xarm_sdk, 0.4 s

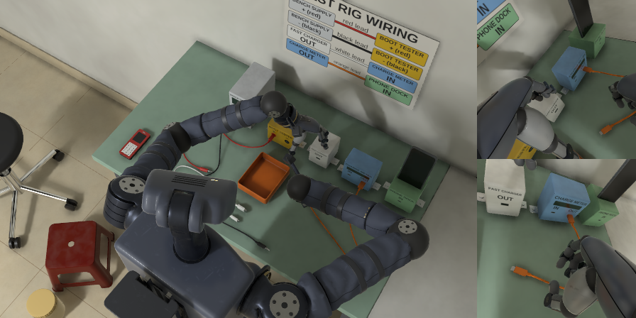R 471 -82 65, -7 13 -99, 85 -52 -13, 11, tips 18 28 107, 18 66 108, 6 43 74, -10 40 66, -21 39 60. L 559 12 158, -23 -17 -96, -85 51 11, 96, tips 15 12 123, 21 -106 124, 4 -106 125, -13 -107 122, -28 -104 102. Base. Camera -230 -374 1569, 39 32 -86, 59 -81 -3
right.set_servo_cartesian([471.2, -82.2, 65.4, -172.5, -4.3, 57.9])
right.set_gripper_position(99)
right.move_thumb(17.5, 28.4, 106.5)
right.move_index(17.8, 65.6, 107.8)
right.move_middle(6.2, 43.5, 74.0)
right.move_ring(-9.6, 40.3, 66.3)
right.move_little(-21.2, 39.0, 60.0)
left.set_servo_cartesian([559.3, 11.6, 157.7, 173.5, -15.0, -119.3])
left.set_gripper_position(850)
left.move_thumb(15.0, 12.0, 123.1)
left.move_index(21.1, -105.7, 124.2)
left.move_middle(4.0, -106.2, 125.3)
left.move_ring(-12.6, -106.9, 121.5)
left.move_little(-28.2, -104.4, 102.2)
base.move(0.0, 0.0, 0.0)

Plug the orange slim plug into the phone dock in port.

right.set_servo_cartesian([463.0, -66.7, 54.0, -179.8, -2.4, 65.6])
right.set_gripper_position(103)
right.move_thumb(17.8, 27.9, 106.9)
right.move_index(17.7, 65.8, 107.9)
right.move_middle(6.2, 43.5, 74.2)
right.move_ring(-9.7, 39.7, 65.7)
right.move_little(-20.9, 38.9, 60.2)
left.set_servo_cartesian([559.2, 11.6, 157.8, 173.5, -15.0, -119.3])
base.move(-0.1, 0.0, 0.0)
